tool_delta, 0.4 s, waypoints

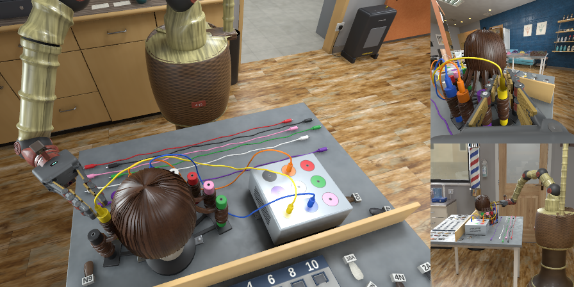R -291 511 289, 78 3 -62, -62 -1 -78, 22. Base. Camera 674, -2 74 68, 100 2 0

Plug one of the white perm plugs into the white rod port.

R557493443521467496500 B500500500
